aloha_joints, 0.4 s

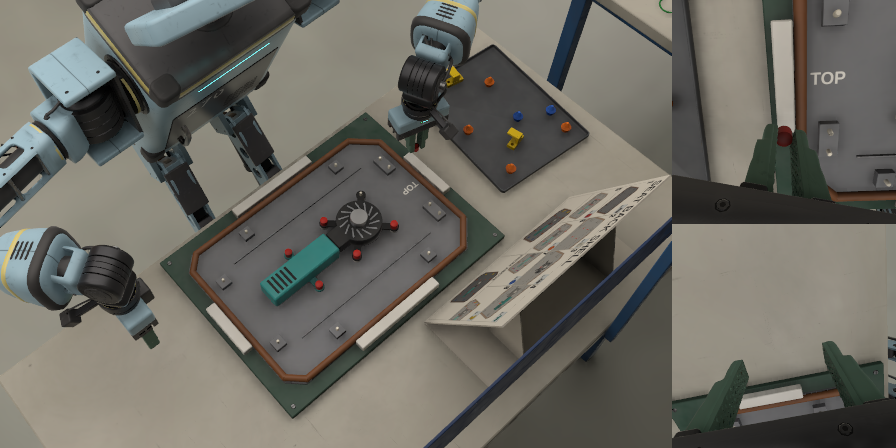R joints 122 83 -86 119 -84 98 -52, 393 -422 136, 0 0 -100, -100 2 0, 70. L joints 129 54 -106 123 93 -81 51, 422 234 72, 0 0 -100, -29 -96 0, 14. Torso joints 414. Base. Camera 1037 -492 1438, -38 31 -87, 67 74 -3
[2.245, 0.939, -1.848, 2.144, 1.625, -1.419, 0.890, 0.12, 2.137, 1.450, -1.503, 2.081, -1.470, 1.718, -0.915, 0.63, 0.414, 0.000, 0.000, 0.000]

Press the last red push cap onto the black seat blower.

[2.193, 0.660, -1.794, 2.102, 1.634, -1.400, 1.106, 0.00, 2.136, 1.450, -1.517, 2.081, -1.474, 1.709, -0.916, 0.63, 0.417, 0.000, 0.000, 0.000]
